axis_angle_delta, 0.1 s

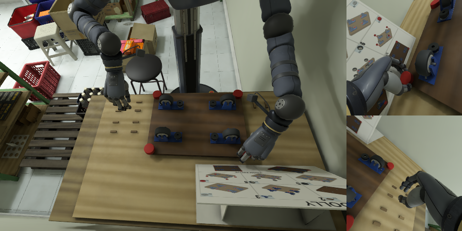R 361 -386 995, 0 0 -100, 95 -30 0, 15, tips 15 32 124, 24 62 126, 6 62 126, -10 40 66, -21 39 59. L 648 -5 900, 0 1 -100, -50 87 1, 36, tips 15 -20 125, 24 -70 126, 6 -70 126, -10 -43 56, -22 -42 51. Camera 801 -253 1548, -51 4 -86, 25 96 -11

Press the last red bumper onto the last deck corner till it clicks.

right position: 0.0 0.0 0.0; rotation: -0.03 0.47 0.88 0.1; gripper: 1.5; thumb: 0.0 0.0 0.0; index: 0.0 0.0 0.0; middle: 0.0 0.0 0.0; ring: 0.0 0.0 0.0; little: 0.0 0.0 0.0
left position: 0.0 0.1 0.6; gripper: 4.0; thumb: 0.0 0.2 0.0; index: 0.0 -0.3 0.0; middle: 0.0 -0.3 0.0; ring: 0.0 0.0 0.0; little: 0.1 0.1 0.0
